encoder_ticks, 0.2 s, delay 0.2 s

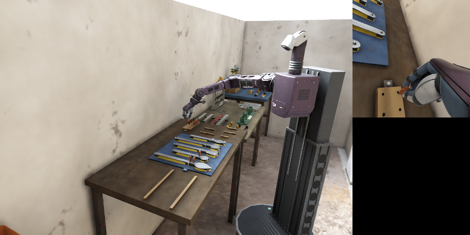R joints 63 75 -81 75 98 -37 -18, 509 -456 911, 0 0 -100, 98 19 0, 3, tips 12 31 104, 21 47 106, 5 46 105, -8 34 50, -18 33 45. Torso joints 703. Base. Camera 922 1104 1462, -20 -93 -32, -98 20 1
2770,2901,1130,2900,3166,1631,1846,3,12,31,104,21,47,106,5,46,105,-8,34,50,-18,33,45,703,0,0,2048

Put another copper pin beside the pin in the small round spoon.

2795,2855,1111,3097,2853,1602,2242,0,14,41,101,19,40,104,5,42,103,-8,34,48,-18,34,43,703,0,0,2048
